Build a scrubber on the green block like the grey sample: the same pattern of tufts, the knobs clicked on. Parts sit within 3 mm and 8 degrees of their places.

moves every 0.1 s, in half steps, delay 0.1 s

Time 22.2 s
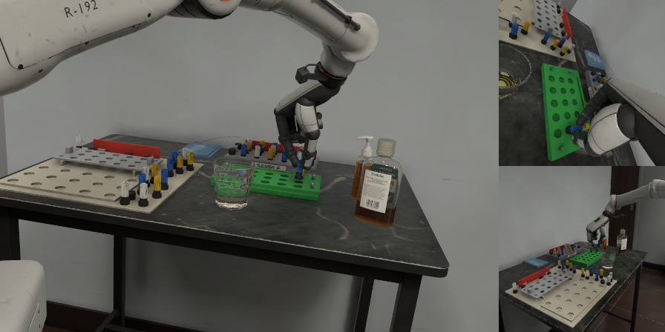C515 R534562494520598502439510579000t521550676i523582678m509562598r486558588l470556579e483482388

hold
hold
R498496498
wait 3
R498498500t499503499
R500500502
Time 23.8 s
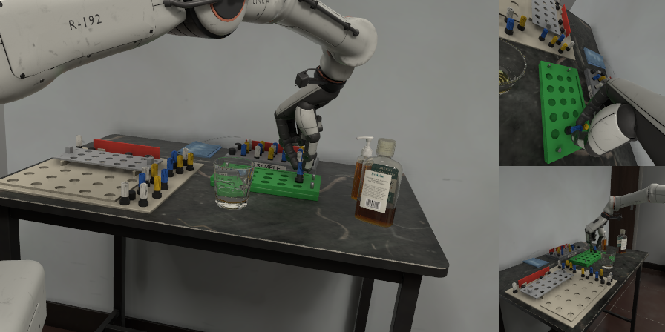C515 R535564497520598502439510579000t520550676i523582678m509562598r486558588l470556579e484488390

R499502496510498497500
R497500490517500496500
R496502483523502497500
R497502481523502495500
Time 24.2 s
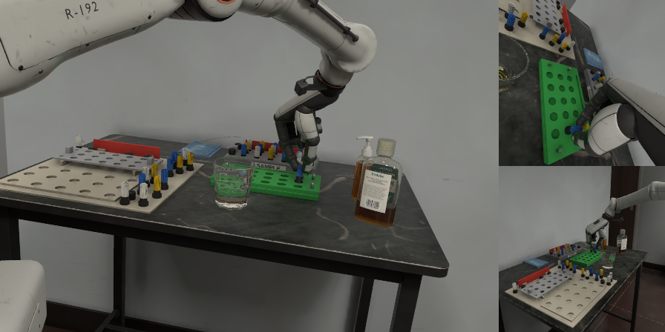C515 R534566496521597511439505579000t520550676i523581678m509562598r486558588l470556579e482476386

R500500486
R499498494504500499500
hold
hold
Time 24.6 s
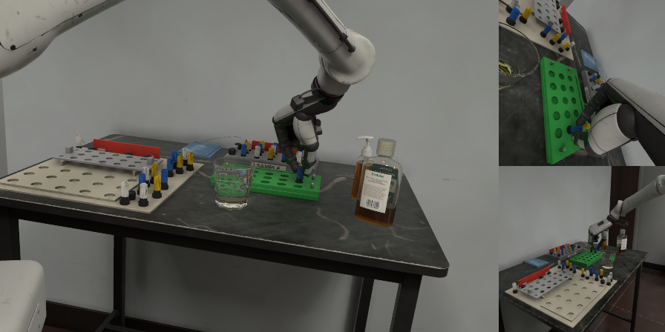C515 R534566495523595519439499580000t520550676i523581678m509562598r486558588l470556579e481471383

R498498500t501503500i500498500
R498500500t500501500i500499500
R498498498t500499500i500501500
Rt500498500
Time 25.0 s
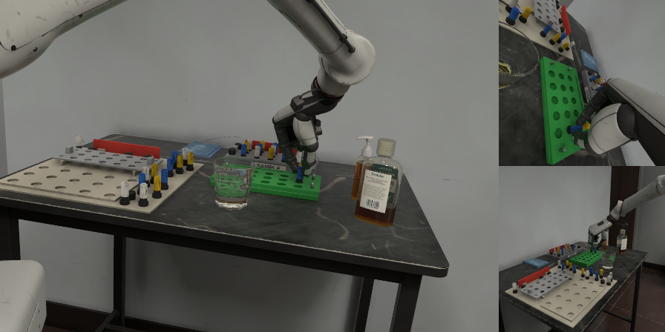C515 R534567495523595519439499579001t520550677i523582678m509562598r486558588l470556579e481472383

R498494498t500498500i500502500
R498490498t500497500i500503500
R490478499t500494500i499507500m500500502r500500501l500500501
R478468499t501490500i499512500m500500503r500500503l500500502
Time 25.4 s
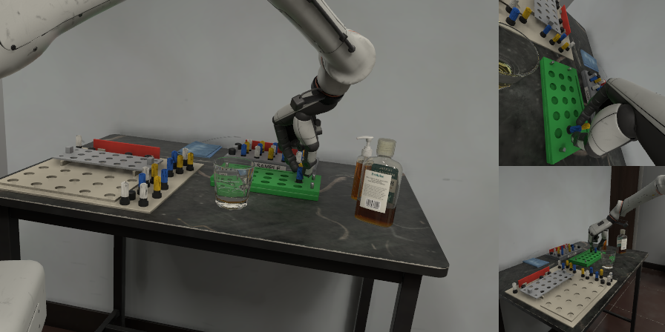C515 R534566495523595519439499579004t520547677i523584678m509562598r486558588l470556579e481471383

R451468501t501491500m500500503
R427474502500498500500i499506500m500500503r500500503l500500502
R409484504i499502500m499500503r500500503l500500502
R398490504i499501500m499500503r500500503l500500502
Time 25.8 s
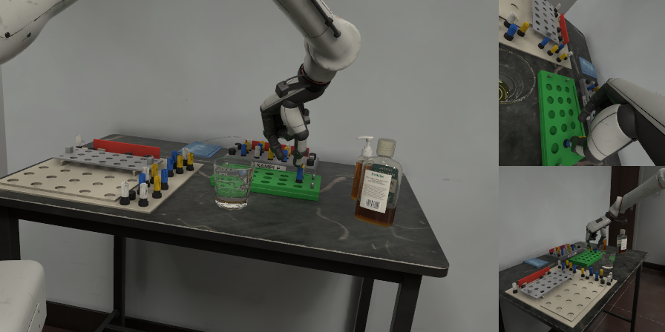C515 R523560496523595519439499579020t521537677i522595678m509562602r486558591l469556582e473461381

R395496504m500500503l501500502
R396498504500498500500m500500502
R395498502l501499501
R395498498498498500500
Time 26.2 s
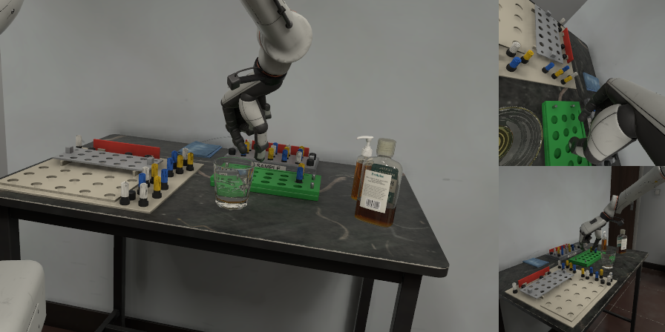C515 R500559497523595519438499579021t521537677i522596678m509561605r486558593l470556584e462453379

R399496484498498500500
R403498471
R410496451500498500500
R422498435
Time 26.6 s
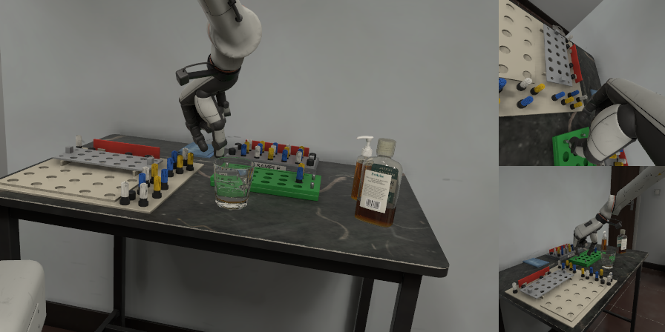C515 R481559494524595519438500578021t521537677i522596678m509561605r486557594l470555584e454447376

R430498420500496502500
R439498415
R444498411
R444500411498498500500
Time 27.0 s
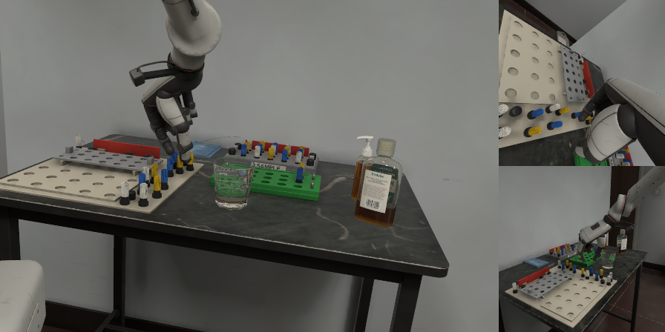C515 R465559479524595520436499577021t521537677i522596678m509561605r486557594l470555584e447437364

R444502411
R447502414
R454508423
R464512441498498502500
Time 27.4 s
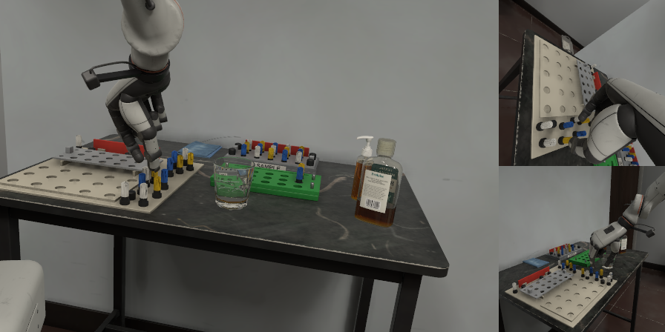C515 R452559458524595521436500577021t521537677i522596678m509561605r486557594l470555584e439429346

R477516461
R489516478
R495512491
hold
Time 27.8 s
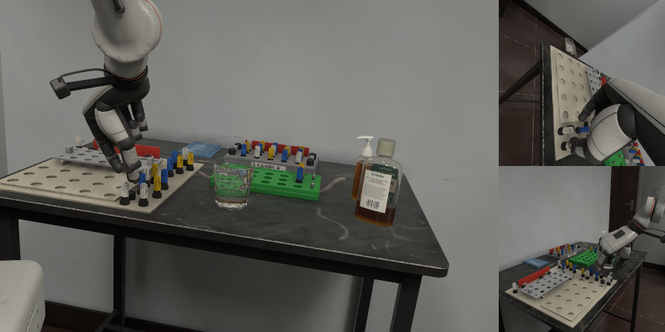C515 R448562451524595521435500576021t521537677i522596678m509561605r486557594l470555584e438428344

R500500500
hold
hold
hold
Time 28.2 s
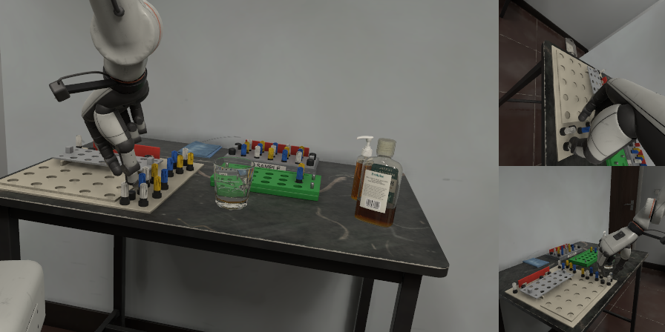C515 R448563450523595520435500576021t521537677i522596678m509561605r486557594l470555584e438428344

R500500500
hold
R502500500
hold
hold
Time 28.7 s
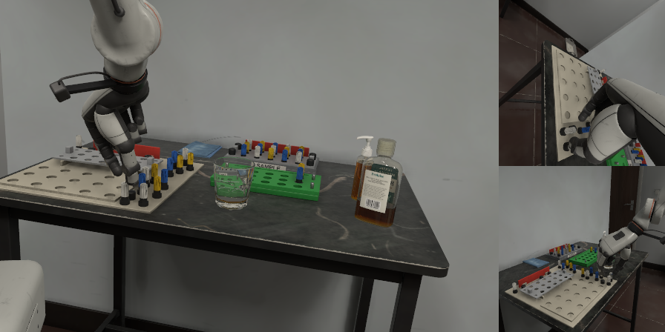C515 R448563451523595520435500576021t521537677i522596678m509561605r486557594l470555584e438429345

hold
R498506498t501505500i500495500
R498512498
R500518498t500505500i500495500
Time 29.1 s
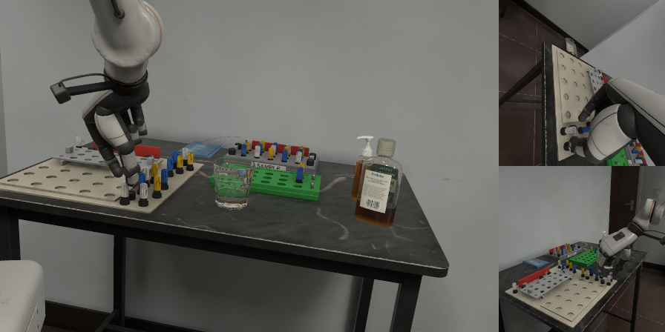C515 R448564451523595520435500576018t521539677i522594678m509561605r486557594l470555584e438429345

R500518498t500504500i500495500
R500514498t500504500i500495500
R500510498t500504500i500494500
Rt500504500i501494500
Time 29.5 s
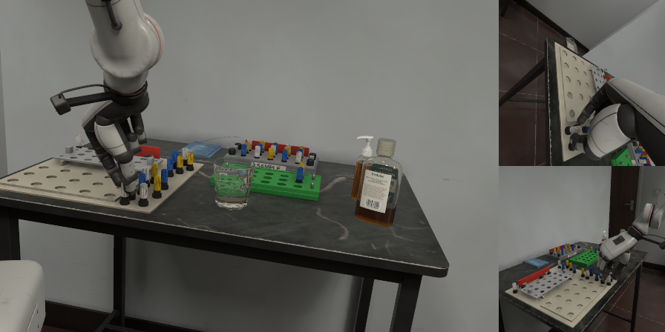C515 R448568450523595520435500576008t522545677i522587678m509562605r486557594l470555584e439430348

Rt500504500i501494500
Rt500504500i501494500
Rt500504500i500494500
Rt499500500i500496500
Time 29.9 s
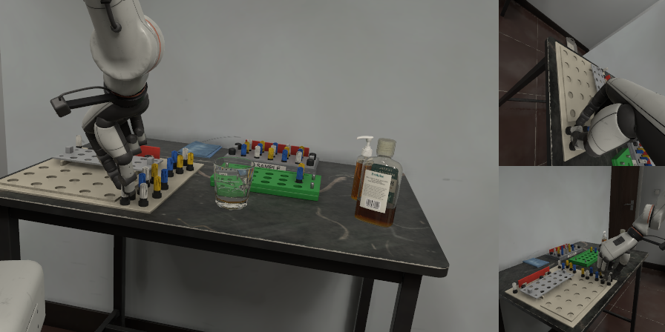C515 R448568450523595520435500576001t522549677i523581679m509562605r486557594l470555584e439430348

Rt500503499i500496498m500500498r500500499l500500499
R500496500m500500496r500500497l500501497
R500484500t501507499i501496499m500500496r500500496
R502466502t500506499m500500496r500500496l501501497
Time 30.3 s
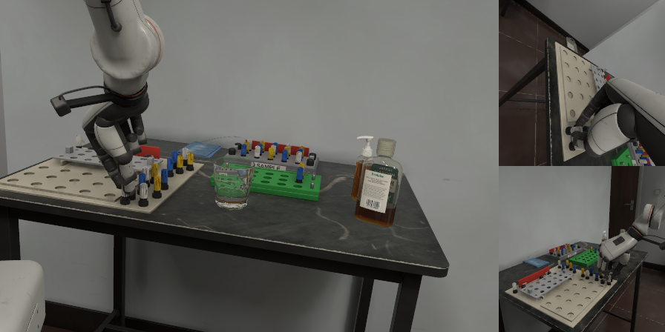C515 R448568450523595520435500576001t521549677i523580678m509562603r486557592l469556582e439430348

R509444509498500500500
R521432521
R541436542496502501500i500494498m500500498r500501498l500500499
R556446560494502501500
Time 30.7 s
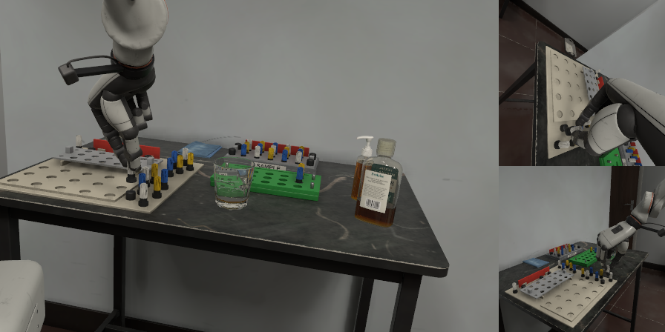C515 R451556454523595519435501576000t521550677i523581679m509562600r486557589l470556580e438428343

R569468572494502501500
R573488575496502501500
R575496575496502501500
R575498573496502501500
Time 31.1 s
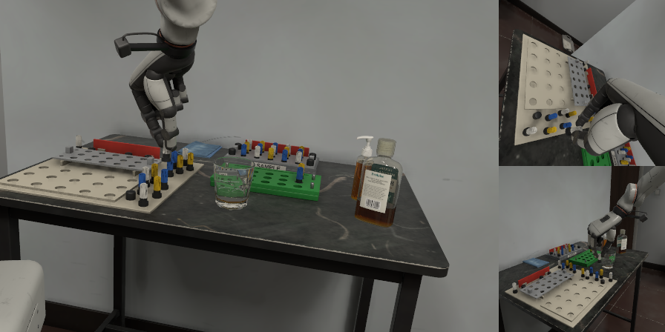C515 R468550471522597513436504577000t521550677i523580679m509562598r486558587l469556579e445434357

R580498567
R587498558498502500500
R595496545498502500500
R597498531498502500500
